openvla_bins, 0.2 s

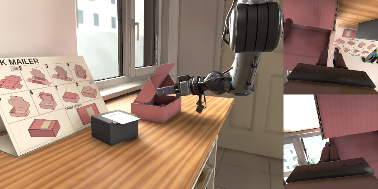R 138 -28 1087, -88 13 45, -42 20 -88, 6. L 79 -13 868, -85 13 51, -49 14 -86, 22. Base. Camera 1034, 0 -98 -20

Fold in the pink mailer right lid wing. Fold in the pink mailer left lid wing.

128 128 128 128 128 128 1 130 122 121 128 128 129 60 128 128 128
